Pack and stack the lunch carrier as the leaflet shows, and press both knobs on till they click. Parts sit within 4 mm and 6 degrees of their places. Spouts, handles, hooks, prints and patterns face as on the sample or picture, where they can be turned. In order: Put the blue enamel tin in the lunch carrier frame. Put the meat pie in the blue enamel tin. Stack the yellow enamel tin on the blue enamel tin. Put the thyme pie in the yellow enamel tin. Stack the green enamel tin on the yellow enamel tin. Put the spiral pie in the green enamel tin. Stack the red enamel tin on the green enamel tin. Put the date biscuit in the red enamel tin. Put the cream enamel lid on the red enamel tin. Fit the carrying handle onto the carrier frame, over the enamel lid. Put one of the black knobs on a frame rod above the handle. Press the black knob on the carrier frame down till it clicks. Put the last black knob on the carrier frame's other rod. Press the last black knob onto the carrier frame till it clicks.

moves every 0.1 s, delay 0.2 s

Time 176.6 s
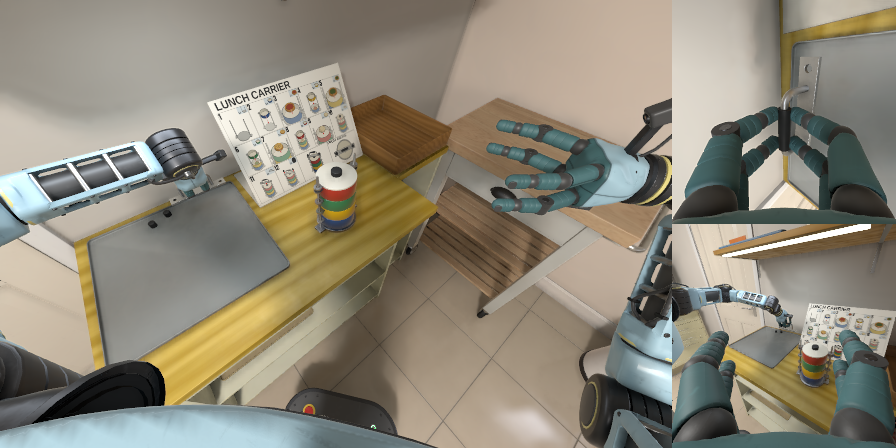C551 R557553319406507532532503595112t519434631i519566631m481566631r481434631e596603249 L409607373460574554544567440008t519512631i519489631m481488631r481512631e384554283

L568478481500497500500
L571475489500497500500
L574471495
L576470499500497500500
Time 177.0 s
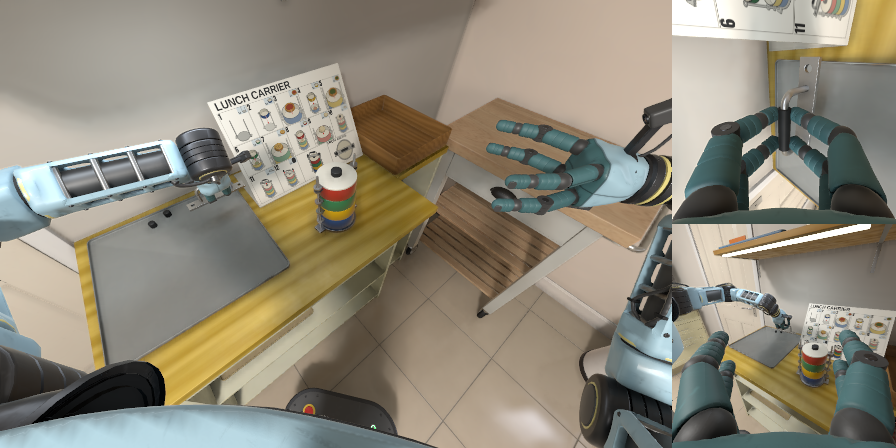C551 R557553319406507532532503595112t519434631i519566631m481566631r481434631e596603249 L427602364459574553546567441008t519512631i519489631m481488631r481512631e388553290

Re500500500 L577468501e560488546
L577468501500497500500e565478541
L576468501e568466534
L575468501500498500500e571457526
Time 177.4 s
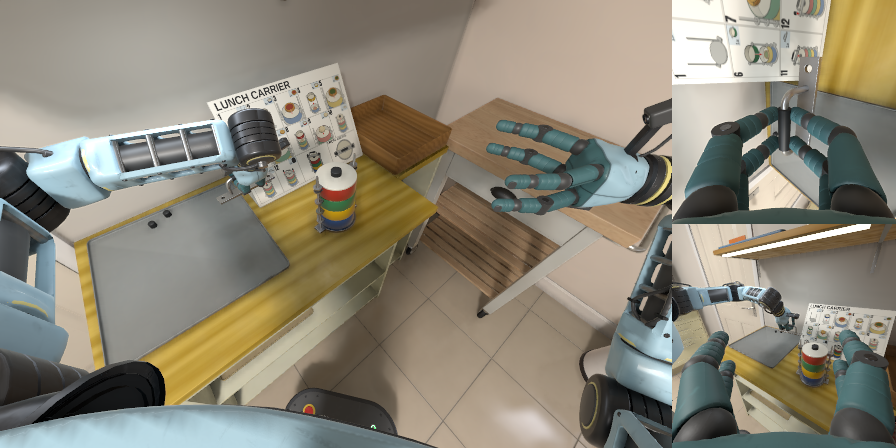C552 R557553319406507532532503595112t519434631i519566631m481566631r481434631e596603248 L449593363457574551547567443008t519512631i519489631m481488631r481512631e403552304

L575467502500498500500e575453518
L574468502501498500500e577452509
L572469502501497500500e578456501
L566476502e574467496
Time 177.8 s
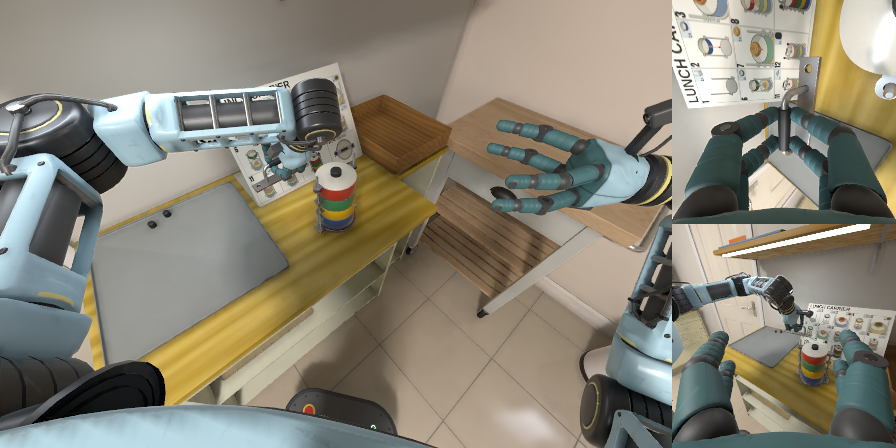C552 R557553318406507532532503595112t519434631i519566631m481566631r481434631e596603248 L472584364455575550549567444008t519512631i519489631m481488631r481512631e423541313

L559483502501498499500e567476492
L550493501501499499500e557489492
L540500501501499499500
L528503500
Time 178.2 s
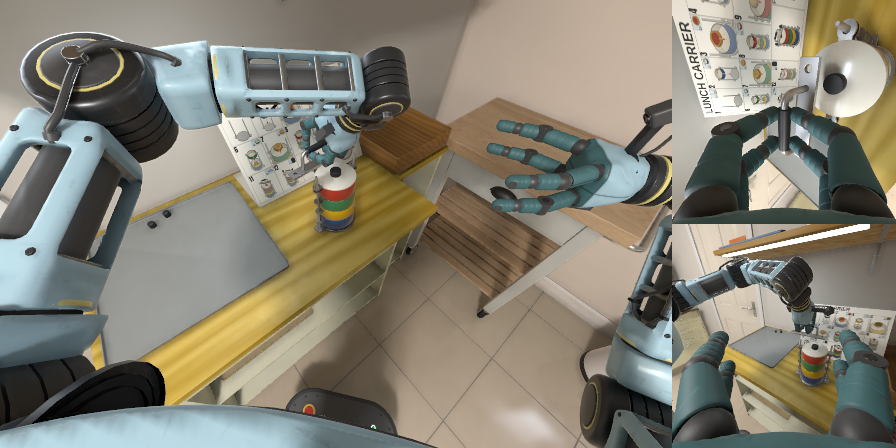C552 R557553318406507532532503595112t519434631i519566631m481566631r481434631e595603248 L492577365453574548550567445008t519512631i519489631m481488631r481512631e446529313

L518504500
L510502499
L504501499
hold
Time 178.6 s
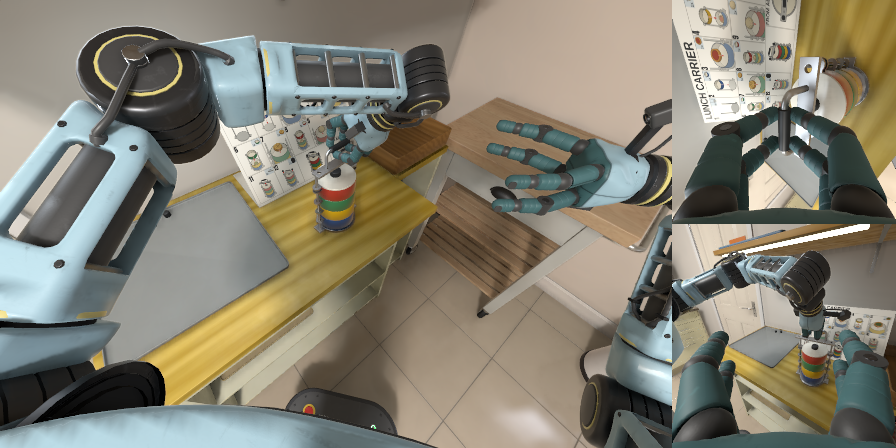C552 R557553318406507532532503595112t519434631i519566631m481566631r481434631e595603248 L503577366453574548551567446008t519512631i519489631m481488631r481512631e457529311

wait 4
L497499499
hold
hold
hold
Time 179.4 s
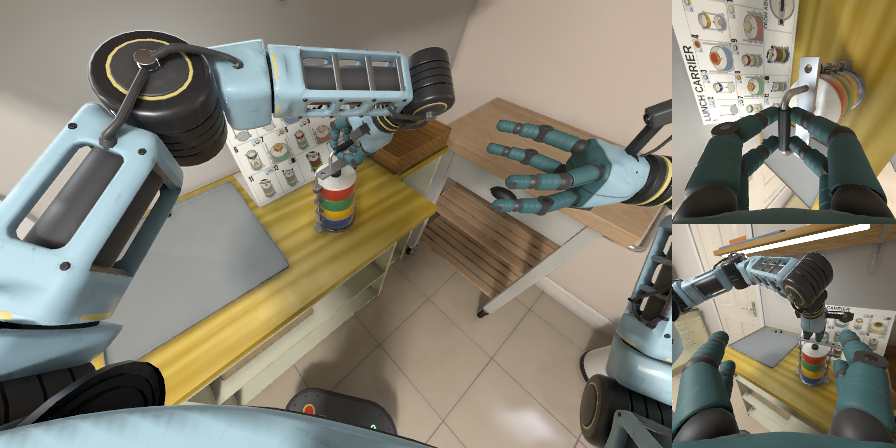C552 R557553318406507532532503595112t519434631i519566631m481566631r481434631e595603248 L505578366454574548551567446008t519512631i519489631m481488631r481512631e459529311

Li500524487m500522489
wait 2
L497499499
L495500500
L494501502
L493501503
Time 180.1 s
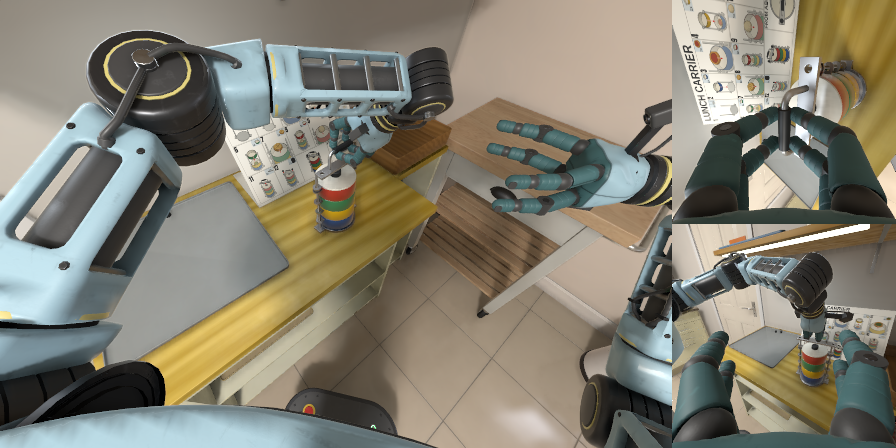C552 R557553318406507532532503595112t519434631i519566631m481566631r481434631e595603248 L504578366454574548551567446008t519512631i519489631m481488631r481512631e458529311

L493501503
L493502503
L493503502499500500500
L493504502
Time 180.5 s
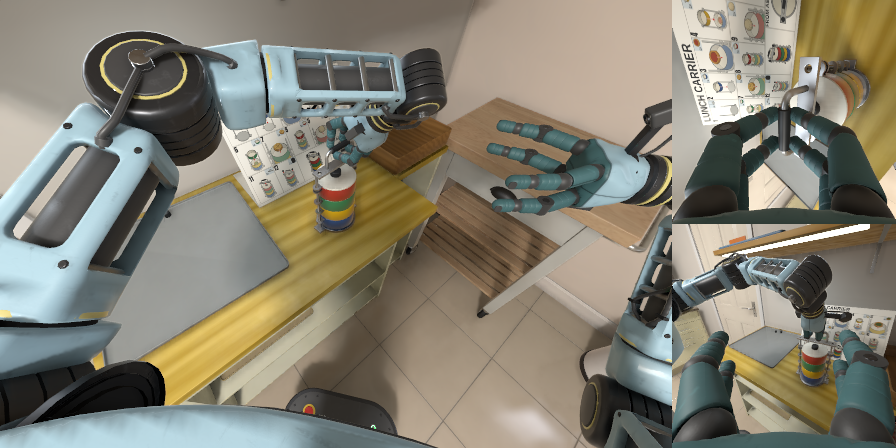C552 R557553318406507532532503595112t519434631i519566631m481566631r481434631e595603248 L503579367454574548551567446008t519512631i519489631m481488631r481512631e457530311

L493504502
L495505501
L496506500
L498506499
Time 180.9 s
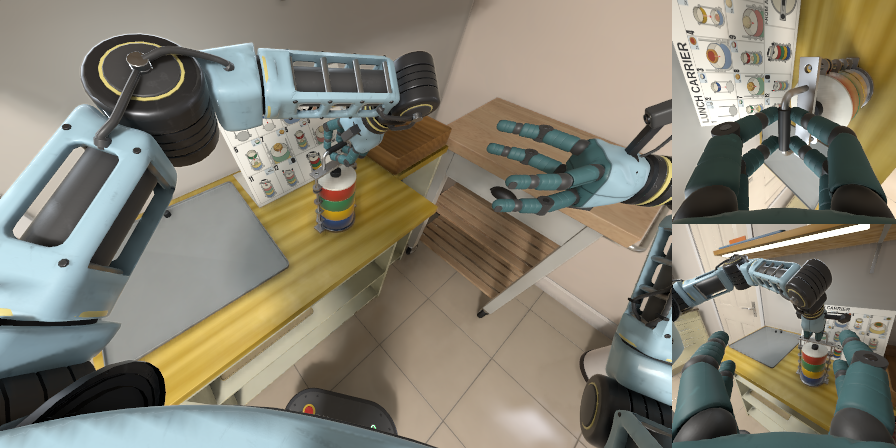C552 R557553318406507532532503595112t519434631i519566631m481566631r481434631e595603248 L501580368454575548551567446008t519512631i519489631m481488631r481512631e456530312

L498506499
L499505499
hold
hold
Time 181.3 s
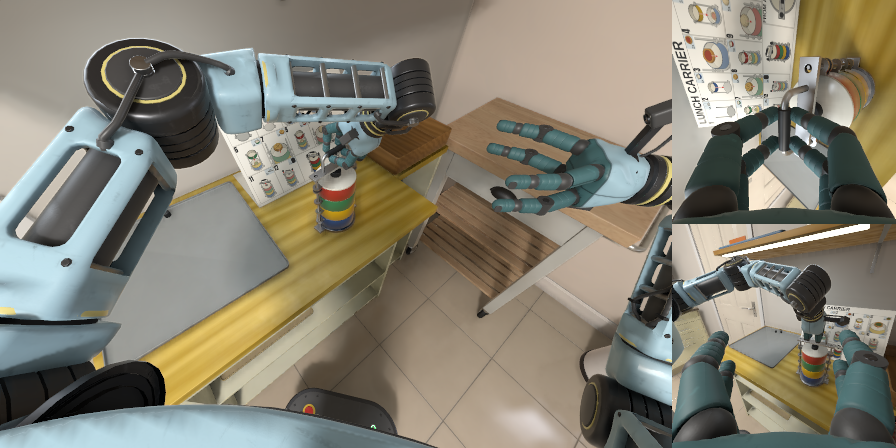C552 R557553318406507532532503595112t519434631i519566631m481566631r481434631e595603248 L500582368453575548551567446008t519512631i519489631m481488631r481512631e456531312

hold
hold
L499501499
L499502499
L498504499
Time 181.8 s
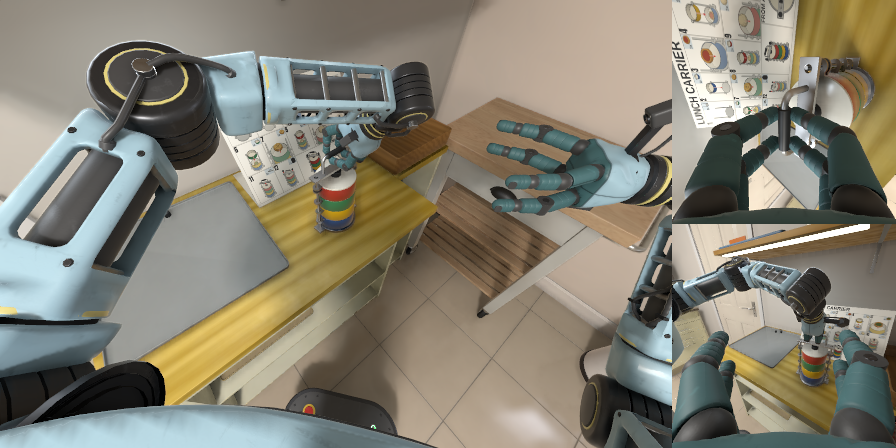C552 R557553318406507532532503595112t519434631i519566631m481566631r481434631e595603248 L500583368453575548551567446008t519512631i519489631m481488631r481512631e456532312

L498505499t500488495i500519491m500517493r500483493
Lt500496499i500507498m500506498r500494498
Lt500501500i500499500m500499500r500501500
Lt500503500i500497500m500497500r500503500
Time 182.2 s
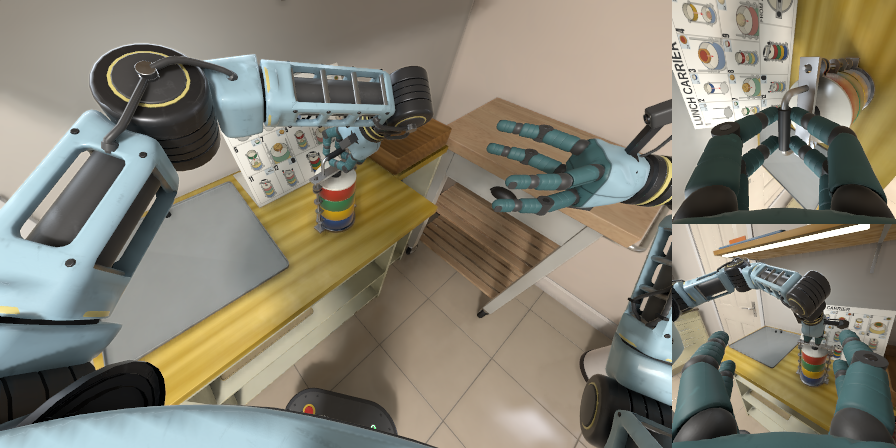C552 R557553318406507532532503595112t519434631i519566631m481566631r481434631e595603248 L500585369454575548551567445008t519512631i519488631m481488631r481513631e456532312

Lt500505499i500495499m500495499r500505499
Lt500515499i500484499m500484499r500515499
Lt500513500i500486500m500487500r500513500
Li500490500r500509500
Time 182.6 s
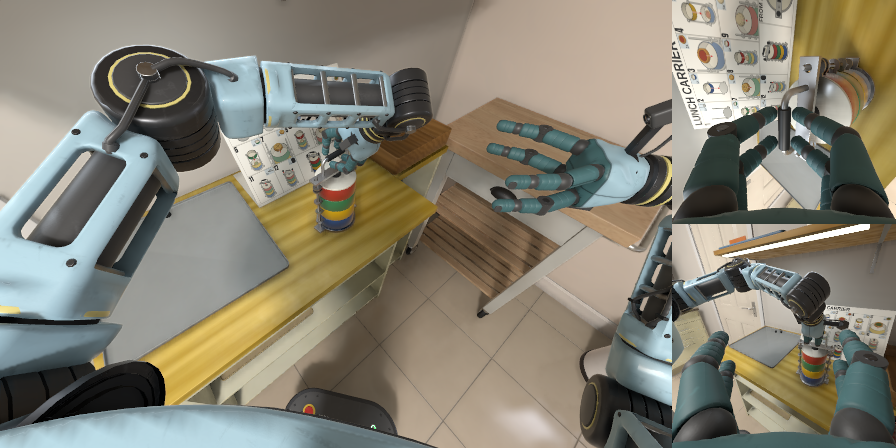C551 R557553318406507532532503595112t519434631i519566631m481566631r481434631e595603248 L500585369454575548551567446017t519517631i519484631m481484631r481517631e456533313

hold
Li500499500
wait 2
L499496499
L498490498
L497479498
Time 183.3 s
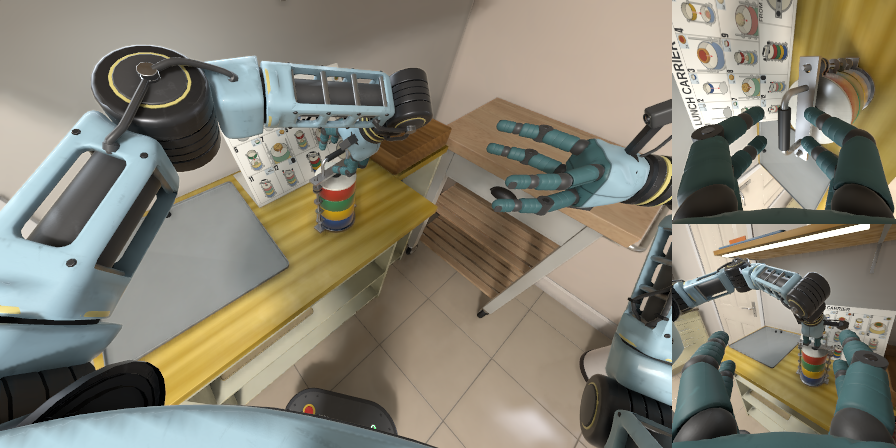C551 R557553318406507532532503595112t519434631i519566631m481566631r481434631e595603248 L500585369454575548551567446041t519529631i519472631m481473631r481528631e456533313

L494468498501500499500t500496500i500505500m500504500r500496500
L485461498502499497500
L474459498503498495500t500496500i500505500m500504500r500496500
L457467497505496492500t500500501i500501500m500501500r500499500
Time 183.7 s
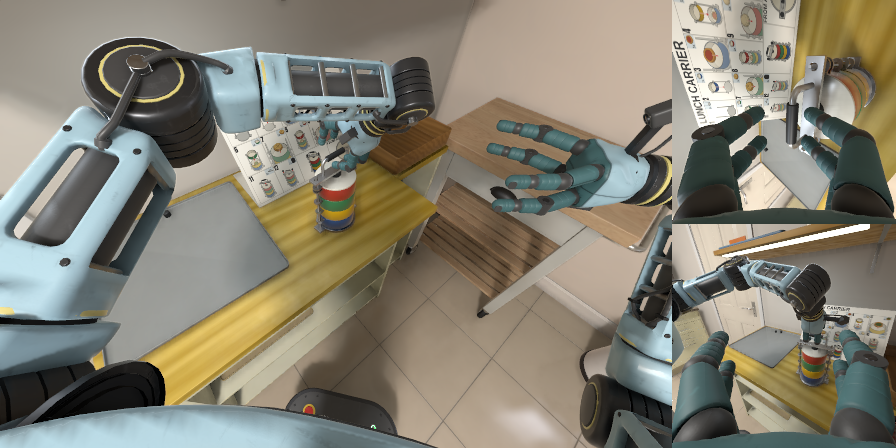C552 R557553318406507532532503595112t519434631i519566631m481566631r481434631e595603248 L500581368454575548551567446039t519528631i519473631m481473631r481528631e455530312

L443478496507495489500t500494499i500510498m500509498r500491498
L431491495508493487500t500497500i500501500m500502500r500497500
L425500495509492486500t500493498i500511497m500510498r500490498
L423509494509492486500t500501501i500497501m500498501r500502501
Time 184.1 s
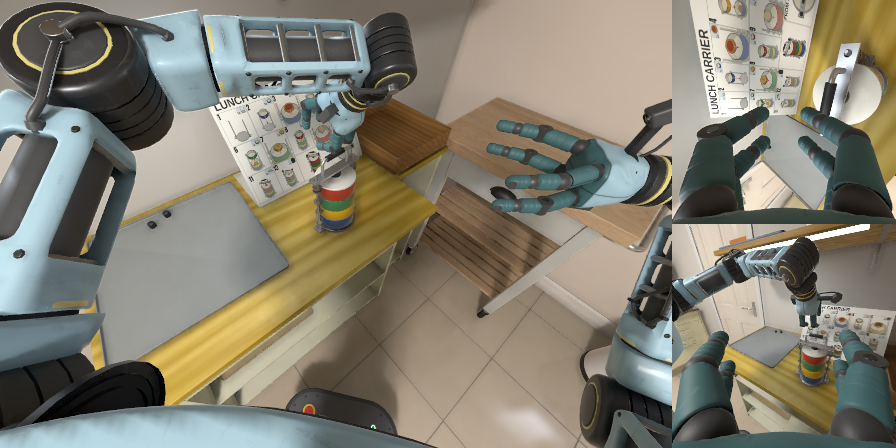C551 R557553318406507532532503595112t519434631i519566631m481566631r481434631e595603248 L490570368458575550557565450030t519524631i519478631m481478630r481523630e442524311

L423515494510492486500
L424521494510492485500
L425525494510491485500t500501500
L427530494509491485500
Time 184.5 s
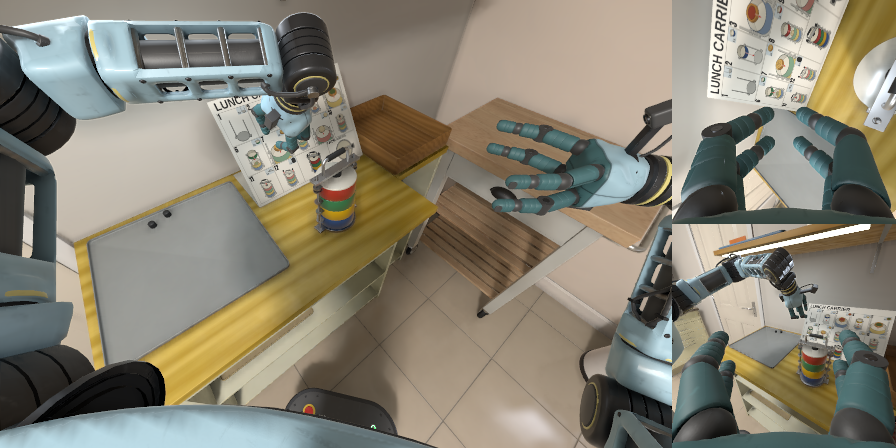C551 R557553318406507532532503595112t519434631i519566631m481566631r481434631e596603248 L468571367465576555570560461024t519521631i519481631m481481630r481520630e417526307

L428534494509492485500
L429537493509492486500
L429538493510492486500
L430538493510492486500
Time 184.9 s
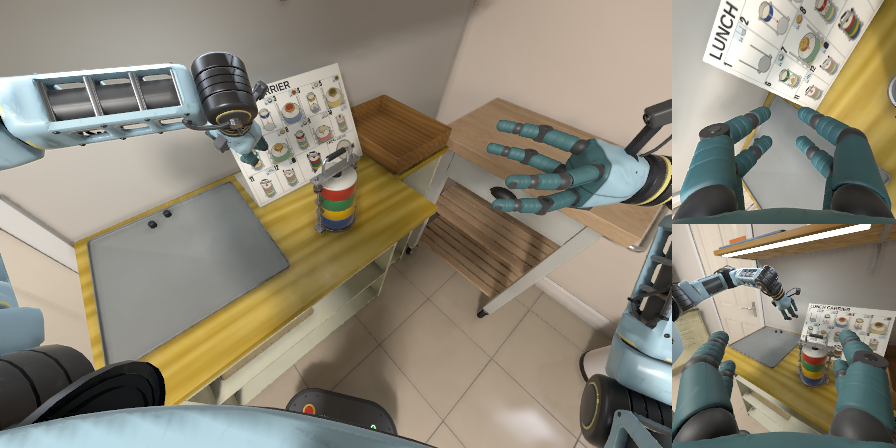C551 R557553319406507532532503595112t519434631i519566631m481566631r481434631e596603248 L446579367472575560582551473028t519522631i519478631m481479631r481522631e395535295

L430539494510492485500
L430539494510492485500
L430539494510492485500
L430538493510492486500e486526441
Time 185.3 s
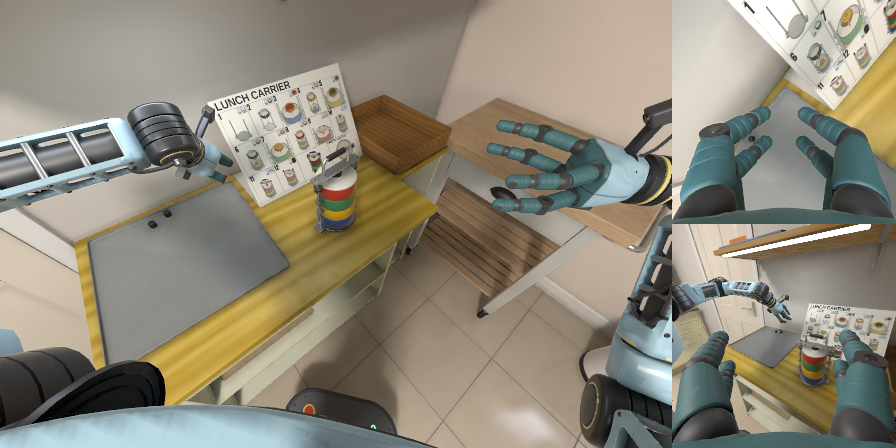C551 R557553319406507532532503595112t519434631i519566631m481566631r481434631e596603249 L425591366479573565590540485028t519522631i519478631m481479631r481522631e381547278

L430538493510492486500
L430538493511492486500
L430539494511492486500
L431539494510492486500e500513471
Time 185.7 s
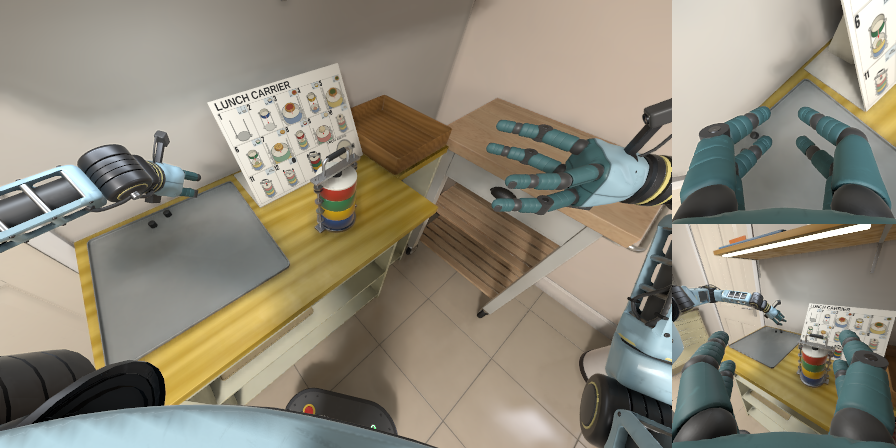C551 R557553319406507532532503595112t519434631i519566631m481566631r481434631e596603249 L407601365484569570596528495028t519522631i519478631m481479631r481522631e375556260

L434539494510492486500
L442538494509493487500
L452536495508494490500
L467530496505496493500
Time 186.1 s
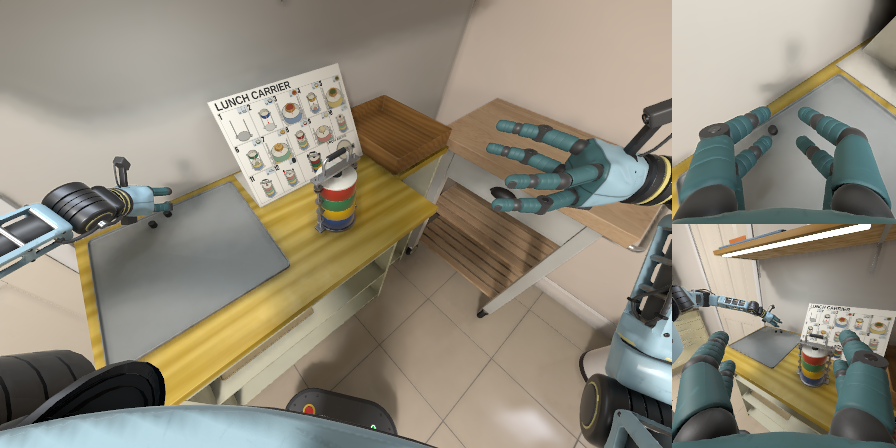C551 R557553319406507532532503595112t519434631i519566631m481566631r481434631e596603249 L384615364488563577599511506028t519522631i519478631m481479631r481522631e375560249

L479522497
hold
hold
L499501499
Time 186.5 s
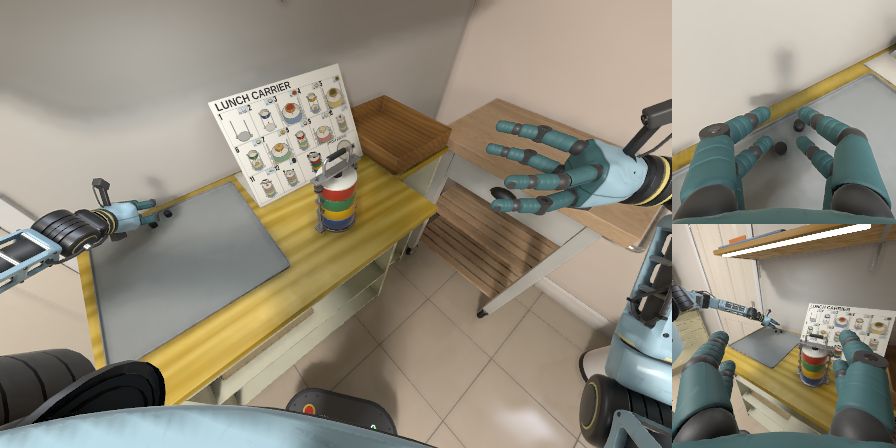C551 R557553319406507532532503595112t519434631i519566631m481566631r481434631e596603249 L371625363490559580599501511028t519522631i519478631m481479631r481522631e375561249

hold
hold
hold
hold
hold
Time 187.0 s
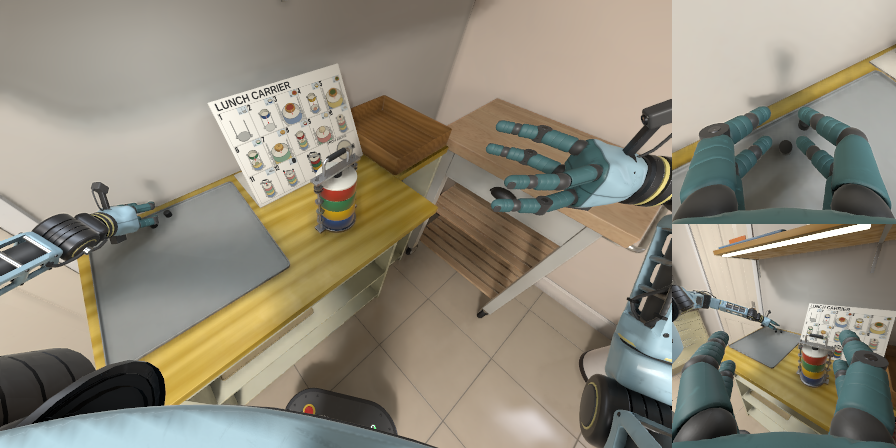C551 R557553319406507532532503595112t519434631i519566631m481566631r481434631e596603249 L370627363490559580599500512028t519522631i519478631m481479631r481522631e375561250

L502498499
L503498499
hold
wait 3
L501503499
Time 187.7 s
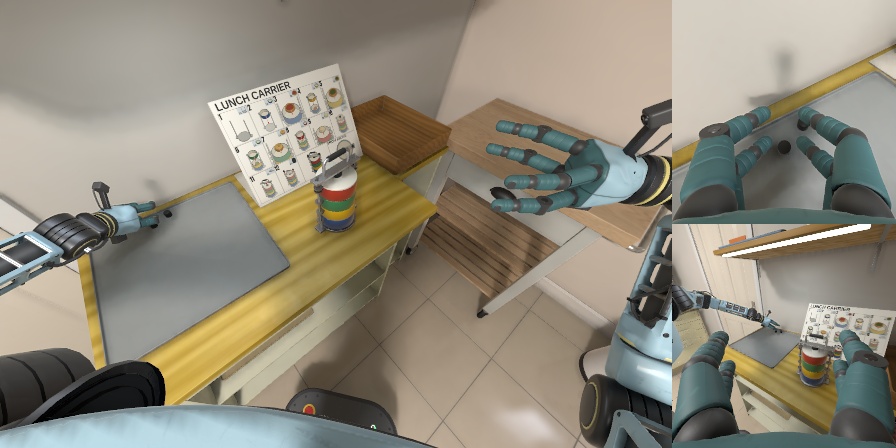C551 R557553319406507532532503595112t519434631i519566631m481566631r481434631e596603249 L370627363490559580599501512028t519522631i519478631m481479631r481522631e375562250

L501507499501500500500
L501513499
L501517499
L500516499
L501512499
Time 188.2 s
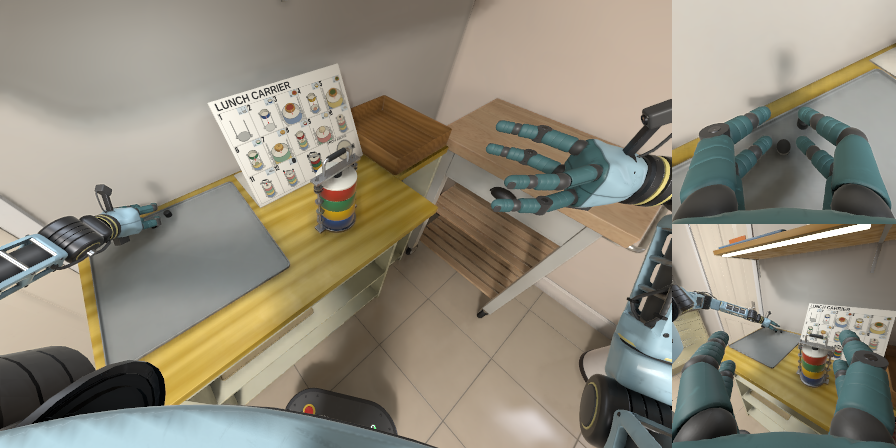C551 R557553319406507532532503595112t519434631i519566631m481566631r481434631e596603249 L370629363490559580599500512028t519522631i519478631m481479631r481522631e375563250

hold
hold
hold
Lt500495500i500506500m500505500r500495500
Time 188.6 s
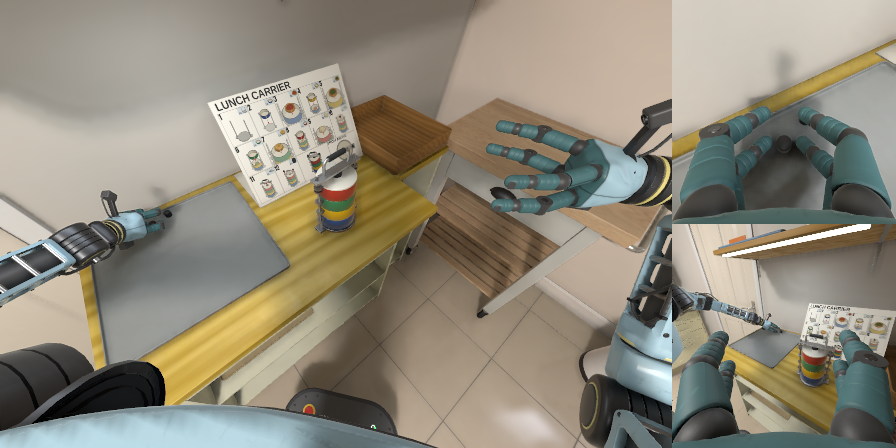C551 R557553319406507532532503595112t519434631i519566631m481566631r481434631e596603249 L370633363490558581599500512028t519522631i519478631m481479631r481522631e375564251

hold
Lt500495500i500506500
Lt500495500i500506500m500505500r500495500
Lt500495500i500504500m500505500
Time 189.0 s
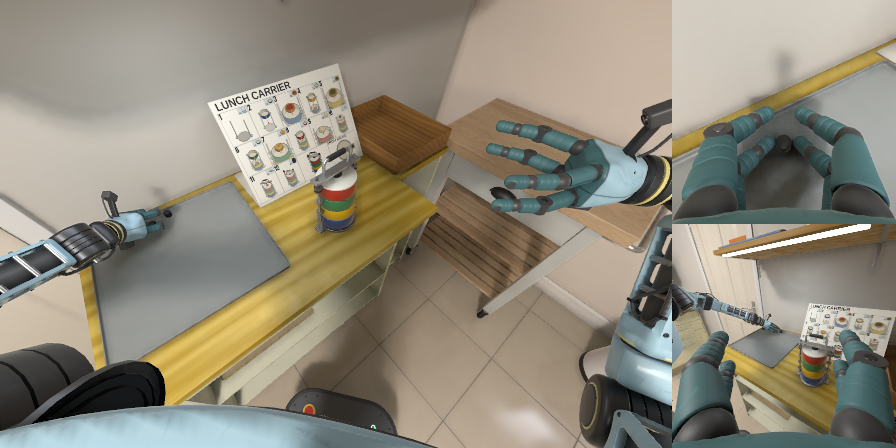C551 R557553319406507532532503595112t519434631i519566631m481566631r481434631e596603249 L370633363490559581599500512019t519518631i519483631m481482631r481518631e375564252

Lt500499500i500501500m500501500r500499500
Lt500498499i500505498m500505498r500495498
Lt500495498i500510496m500510496r500490496
Lt500495498i500510496m500511496r500489496
Lt500496498m500510496
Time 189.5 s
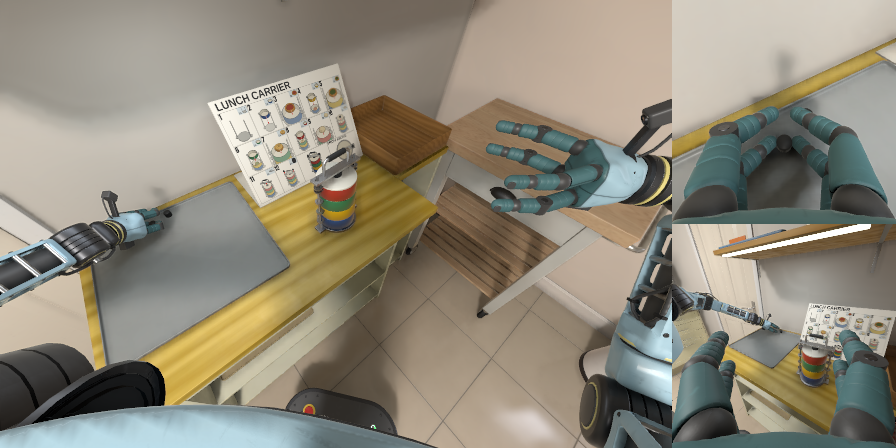C551 R557553319406507532532503595112t519434631i519566631m481566631r481434631e596603249 L370633363490559580599500512010t519514631i519487631m481485631r481516631e375564252

hold
Lt500499499i500502499
Lt500502501i500498501m500506498r500494498
Lt500504502i500495502m500503499r500497499
Lt500502501i500497501m500505498r500495498
Lt500497499i500503498m500510496r500490496
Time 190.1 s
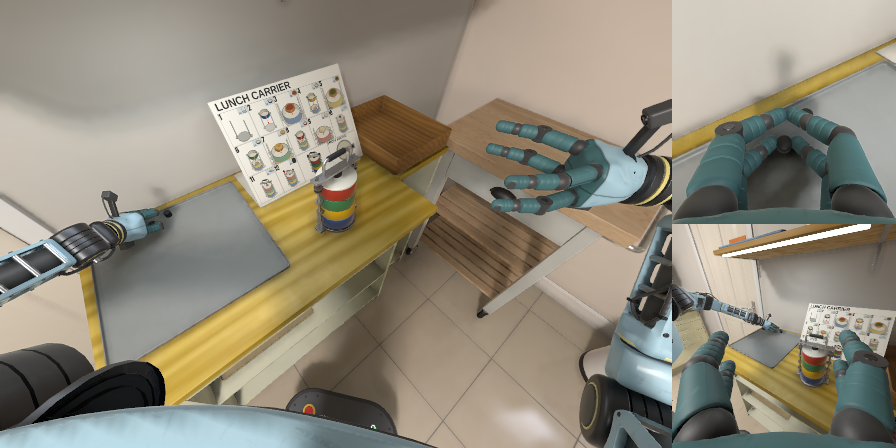C551 R557553319406507532532503595112t519434631i519566631m481566631r481434631e596603249 L370633363490559580599500512000t519510629i519495628m481486631r481515631e375564252

L501495499t500496498
L503490499500501500500i500504498
L512480498500503500500
L525472498500506500500
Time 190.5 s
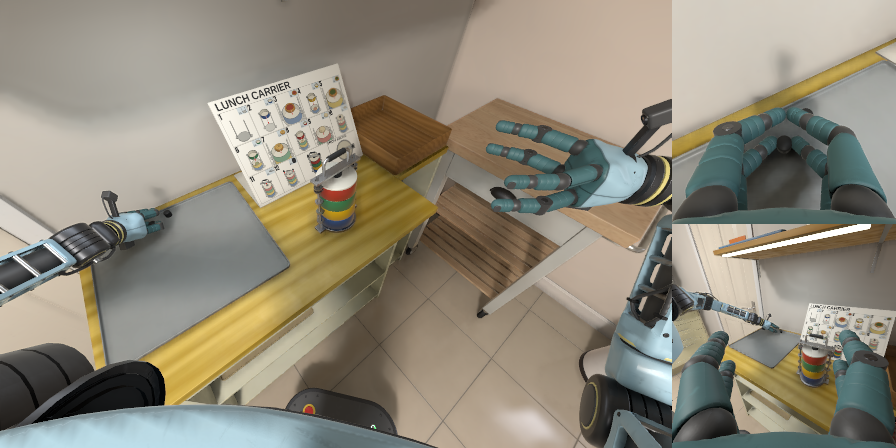C551 R557553319406507532532503595112t519434631i519566631m481566631r481434631e596603249 L370633363490559580599500512000t519509629i519495628m481486630r481515630e375564252

L542468497500510500500
L558467497500513500500t500504501i500495502m500503499r500497499
L568468496500516500500
L573469496500517500500t500500501i500501500m500508497r500492497
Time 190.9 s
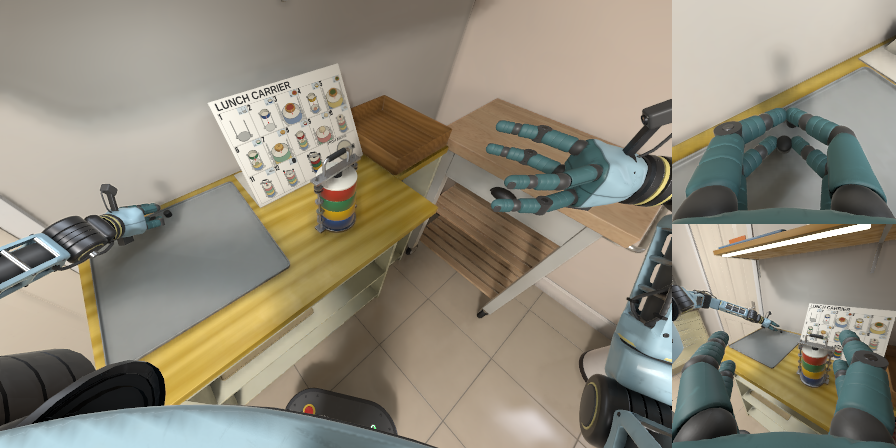C551 R557553319406507532532503595112t519434631i519566631m481566631r481434631e596603249 L374628363493559581600500509000t519509629i519495628m481486630r481515630e375561250

L574470496501518499500t500497499i500505498m500510496r500490496
L575471496500518499500
L575471495500518499500t500498499
L576471495500518500500r500490497
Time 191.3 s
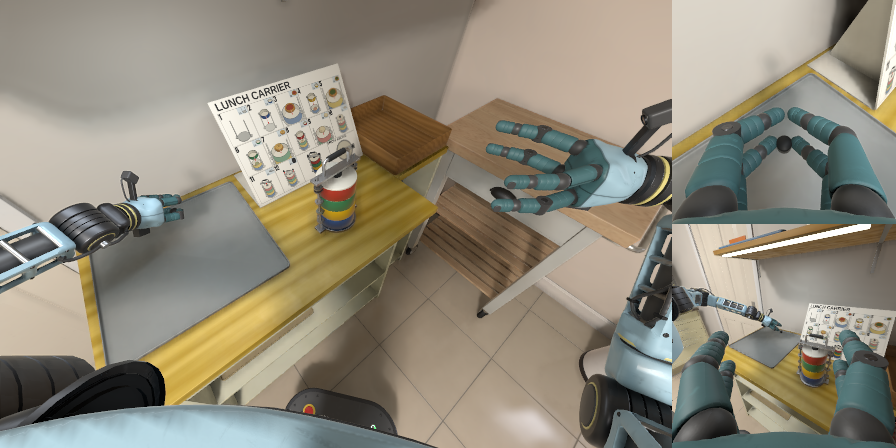C551 R557553319406507532532503595112t519434631i519566631m481566631r481434631e596603249 L397617362507559581600501491000t519510629i519494628m481485630r481515630e374558248

L576470496500518500500
L575470496500517500500e502498524
L576470496500518500500
L575470496500518500500
